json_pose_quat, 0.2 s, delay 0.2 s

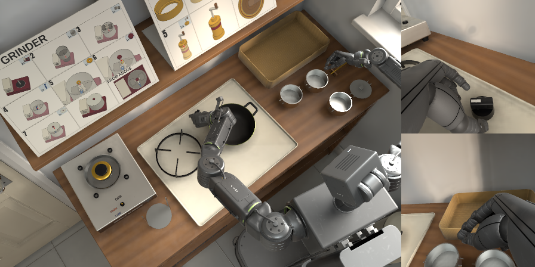R 566 -358 219, 0 77 -64, 100 0 0, 0, tips 8 39 103, 17 38 103, 5 37 58, -8 35 51, -18 34 47. L 686 175 38, 48 -14 -87, -29 -96 0, 34, tips 13 -7 105, 13 -71 106, 5 -36 62, -8 -34 55, -18 -33 50. Base. Camera 3 487 1629, 35 -16 -92, -44 -90 -1
{"right": {"position": [0.566, -0.358, 0.219], "rotation": [0.298, -0.639, -0.643, -0.299], "gripper": 0.000, "thumb": [0.008, 0.039, 0.103], "index": [0.017, 0.038, 0.103], "middle": [0.005, 0.037, 0.058], "ring": [-0.008, 0.035, 0.051], "little": [-0.018, 0.034, 0.047]}, "left": {"position": [0.686, 0.175, 0.038], "rotation": [0.037, 0.955, -0.144, 0.257], "gripper": 0.034, "thumb": [0.013, -0.007, 0.105], "index": [0.013, -0.071, 0.106], "middle": [0.005, -0.036, 0.062], "ring": [-0.008, -0.034, 0.055], "little": [-0.018, -0.033, 0.050]}, "base": [0.000, 0.000, 0.000]}

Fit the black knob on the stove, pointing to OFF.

{"right": {"position": [0.565, -0.358, 0.219], "thumb": [0.010, 0.037, 0.104], "index": [0.018, 0.038, 0.103]}, "left": {"position": [0.697, 0.171, 0.016], "rotation": [0.040, 0.955, -0.143, 0.256], "gripper": 0.027, "thumb": [0.012, -0.010, 0.105], "index": [0.012, -0.068, 0.106], "middle": [0.005, -0.037, 0.062], "ring": [-0.008, -0.033, 0.055], "little": [-0.017, -0.033, 0.050]}}
